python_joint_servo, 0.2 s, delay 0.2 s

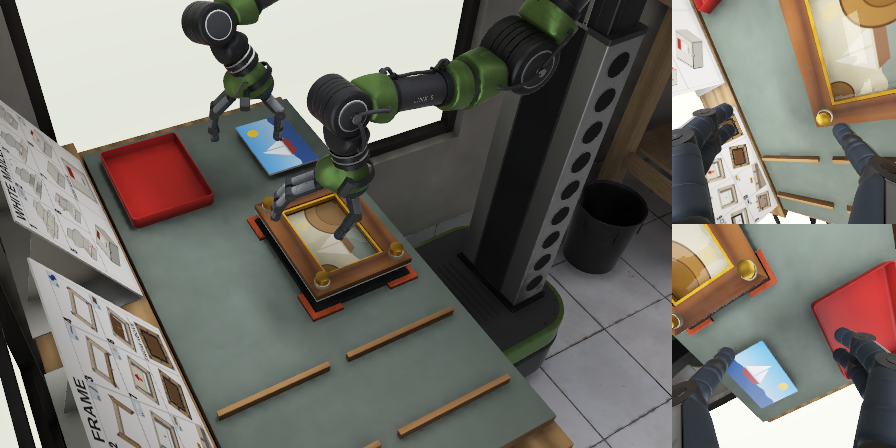R joints -10 53 26 22 -107 37, 683 -82 1053, 8 -1 -100, 89 -44 8, 102, tips 0 -60 145, 12 59 147, -12 59 147. L joints -1 34 65 -7 -109 -30, 703 194 1064, 40 -21 -89, -78 44 -45, 103, tips 0 60 146, 12 -59 147, -12 -59 147. Torso joints 835. Base. Camera 1133 897 1886, -40 -58 -71, -85 53 5
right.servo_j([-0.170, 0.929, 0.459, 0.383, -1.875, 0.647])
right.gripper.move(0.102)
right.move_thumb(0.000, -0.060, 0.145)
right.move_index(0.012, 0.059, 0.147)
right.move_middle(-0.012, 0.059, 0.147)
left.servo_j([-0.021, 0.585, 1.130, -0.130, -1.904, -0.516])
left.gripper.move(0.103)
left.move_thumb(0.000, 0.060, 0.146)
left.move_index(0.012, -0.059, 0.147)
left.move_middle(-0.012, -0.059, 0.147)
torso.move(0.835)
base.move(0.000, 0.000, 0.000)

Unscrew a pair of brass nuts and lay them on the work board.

right.servo_j([-0.212, 0.668, 0.853, 0.618, -1.459, 1.643])
right.gripper.move(0.067)
right.move_thumb(0.000, -0.041, 0.146)
right.move_index(0.012, 0.040, 0.147)
right.move_middle(-0.012, 0.040, 0.147)
left.servo_j([-0.072, 0.493, 1.204, -0.380, -1.724, -1.493])
left.gripper.move(0.069)
left.move_thumb(0.000, 0.042, 0.146)
left.move_index(0.012, -0.041, 0.147)
left.move_middle(-0.012, -0.041, 0.147)
